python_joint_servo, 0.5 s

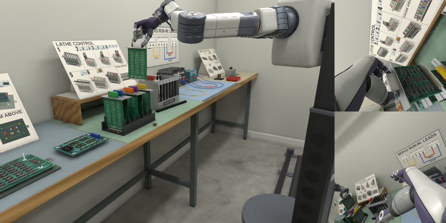R joints 124 89 -131 123 -164 -21 -43, 468 -204 1233, 2 97 -23, 95 5 32, 96, tips 15 -12 123, 21 106 124, 4 106 125, -13 107 122, -28 104 102. L joints 77 72 -61 101 36 -100 20, 528 560 1187, -22 61 -76, -94 -34 0, 27, tips 15 -18 124, 14 -74 125, 7 -45 63, -10 -43 56, -22 -42 51. Torso joints 767. Base. Camera -468 1159 1216, 76 -58 -29, -61 -79 -1
right.servo_j([2.160, 1.545, -2.291, 2.143, -2.865, -0.369, -0.753])
right.gripper.move(0.096)
right.move_thumb(0.015, -0.012, 0.123)
right.move_index(0.021, 0.106, 0.124)
right.move_middle(0.004, 0.106, 0.125)
right.move_ring(-0.013, 0.107, 0.122)
right.move_little(-0.028, 0.104, 0.102)
left.servo_j([1.345, 1.254, -1.059, 1.768, 0.622, -1.738, 0.356])
left.gripper.move(0.027)
left.move_thumb(0.015, -0.018, 0.124)
left.move_index(0.014, -0.074, 0.125)
left.move_middle(0.007, -0.045, 0.063)
left.move_ring(-0.010, -0.043, 0.056)
left.move_little(-0.022, -0.042, 0.051)
torso.move(0.767)
base.move(0.000, 0.000, 0.000)

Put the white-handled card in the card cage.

right.servo_j([2.160, 1.546, -2.291, 2.142, -2.866, -0.370, -0.752])
left.servo_j([1.411, 0.900, -1.093, 1.582, 0.492, -1.880, 0.396])
left.gripper.move(0.011)
left.move_thumb(0.017, -0.047, 0.116)
left.move_index(0.019, -0.044, 0.116)
left.move_middle(0.007, -0.044, 0.063)
left.move_little(-0.021, -0.041, 0.052)
